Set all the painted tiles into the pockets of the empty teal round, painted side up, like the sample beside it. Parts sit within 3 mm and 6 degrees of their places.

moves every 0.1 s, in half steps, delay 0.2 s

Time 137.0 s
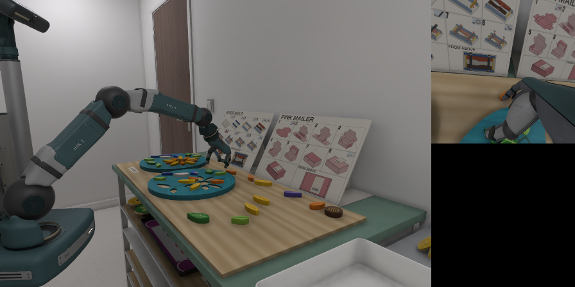C510 R499577552472588538596529503044t515506625i515587626m506544574e422507470

hold
hold
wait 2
R497502499501500497500t500496500i500504500
R495506498505500496500
R495512498505502496500
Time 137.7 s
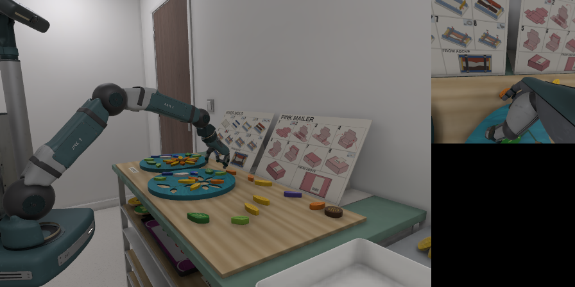C510 R498577552473586543595531497044t515506625i515587626m506544574e421505469

R495520498503502497500
R497522499
R501518502502500499500
R511512511
R519504521
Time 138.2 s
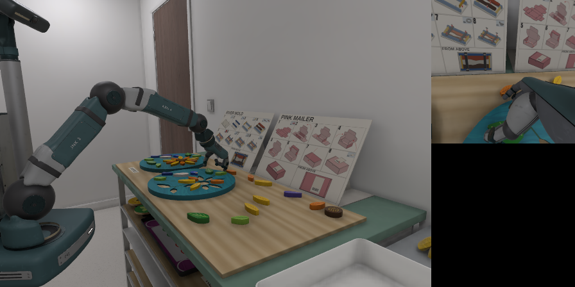C510 R497581552476585546596528498050t515502625i515591626m506544574e420503468

R526500524
R530500523
R532500516500502500500
R534500511
R536500505500502500500
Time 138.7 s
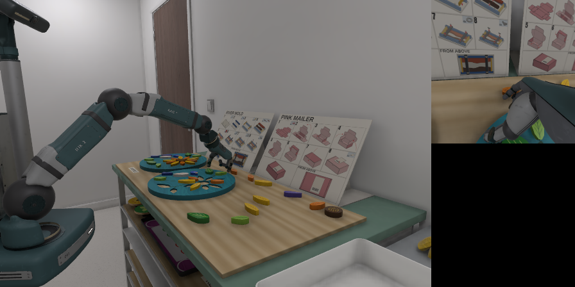C510 R503583557476585546596528498050t515502625i515591626m506544574e424509472

R535498502500504500500
R522488500
R509478501
R502468499499496498500
R502468499495492498500
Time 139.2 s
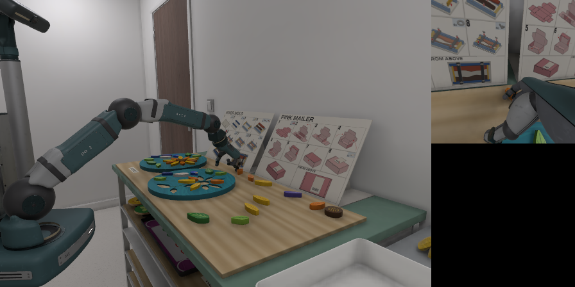C510 R511582559477585547596529495050t515502625i515591626m506544574e429516475

R507474502488480496500
R511486502480468493500
R515496501475456490500
R515498501474448487500
R517498500473440480500
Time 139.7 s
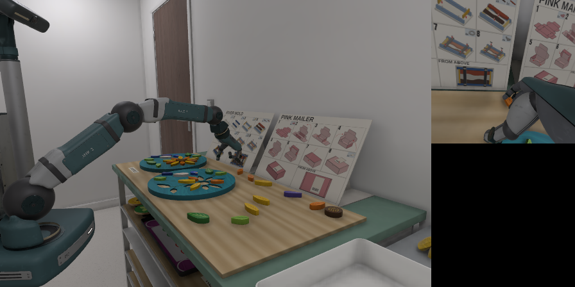C510 R512575558474590536597525507050t515502625i515591626m506544574e431520476

R516498498474436478500
R513498495475434473500
R513500495478434470500
R514498497481436467500
R516498498482438464500
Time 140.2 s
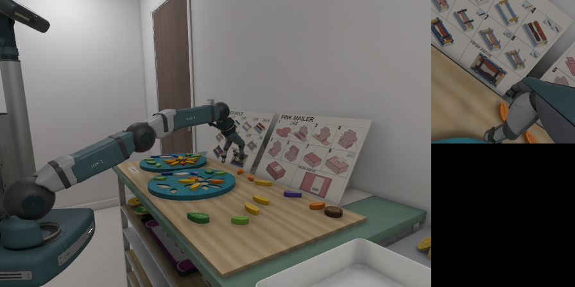C510 R517575556482598499584515552050t515502625i515591626m506544574e438536481

R515500499484444463500
R509502496488452464500
R505510496492462467500
R502518495495474474500
R501522497497486486500
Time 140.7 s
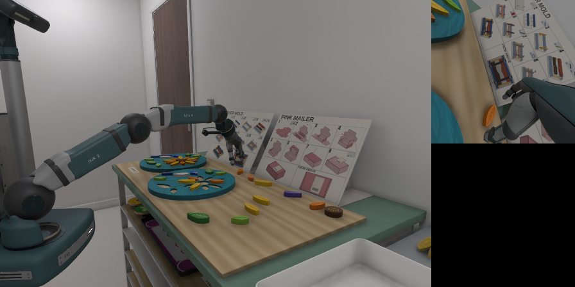C510 R522575555520597484549505587050t515502625i515591626m506544574e434526479

R501518497498494494500
R500512500
hold
hold
hold
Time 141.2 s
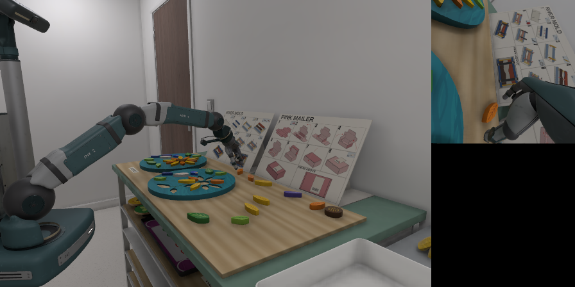C510 R523580554534593484537502593050t515502625i515591626m506544574e432521477

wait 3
R503510501501502502500t500504500i500496500
R504518500501506504500
R507524502502506506500t500504500i500496500
R504520500504506505500t500504500i500496500
R502514499t500504500i500496500
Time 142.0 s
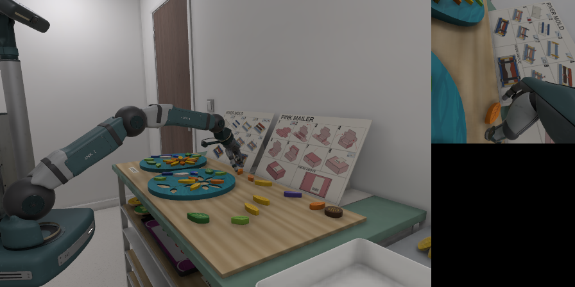C510 R524583555532593484539502592045t515505625i515588626m506544574e432522477

Ri500496500
R500500500500500500500t500503500i500496500
Rt500503500i500496500
Rt500503500i500495500
Rt500503500i500495500
Rt500503500i499495500
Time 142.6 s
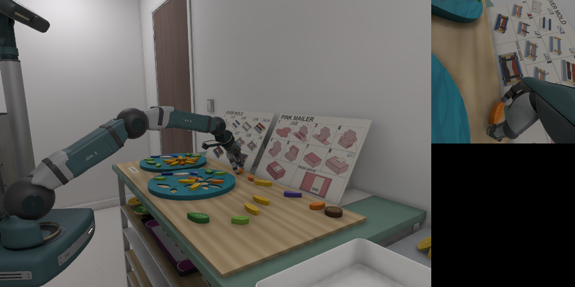C510 R524585555530594484542502591036t515511625i515581626m506544574e433524478

Rt500504500i499495500
Rt500504500i500495500
Rt501502500
R500498500501502502500t501504500i501494499m500500497
R502498499505510507500
R504500499508522516500t500507499i501493499m500500497
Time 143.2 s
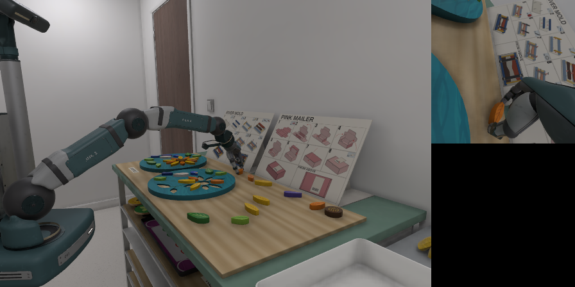C510 R524585555530594484542502591031t515513625i515575626m506544574e433524478

R506498498516536524500m500500497
R507500495522550530500i500494499m500500497
R508500493527558531500
R508502493530560529500m500500497
R504500494530554523500
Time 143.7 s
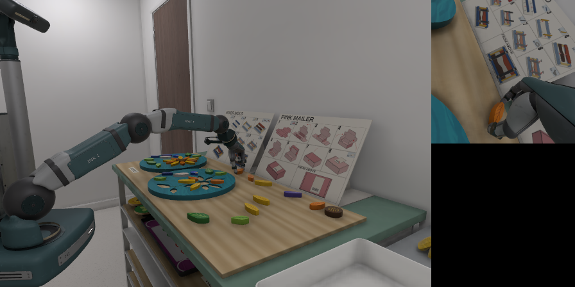C510 R524585555510599490563501578030t515514624i515575626m506544569e436528478

R502498495528546517500
R502498495519530510500
R501494497508514505500
R499482498503506503500
R499468496
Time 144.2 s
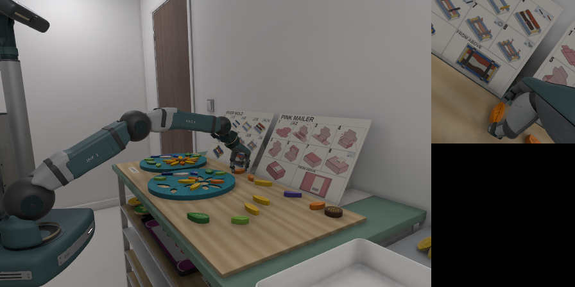C510 R525585554491599514590501544030t515514624i515575625m506544566e436525476

R489458487499498498500
R476460475
R453470454497498499500
R432484434496496500500
R412492414495494498500
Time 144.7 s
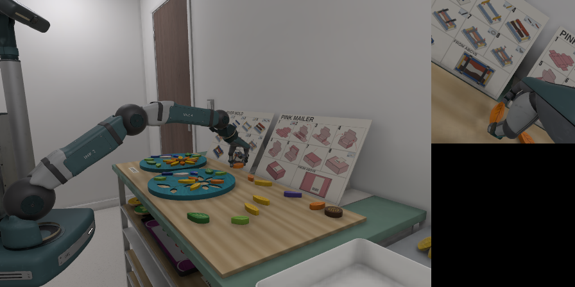C510 R522577552491598516591501542030t515514624i515575625m506544566e433519473

R401496403493494498500
R395500397493494498500
R392502395493494498500
R395500399493494498500
R404500406491494499500
